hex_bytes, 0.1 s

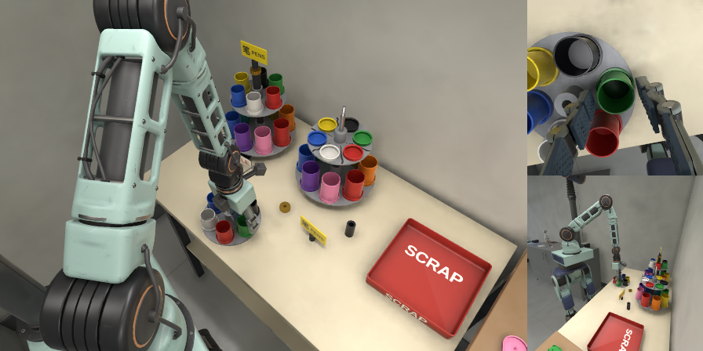R -104 846 527, 7 99 7, 75 -1 -67, 53. Base. Camera 905, -5 78 62, 100 6 0

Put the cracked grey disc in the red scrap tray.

80A80179A8008008009DC800800800
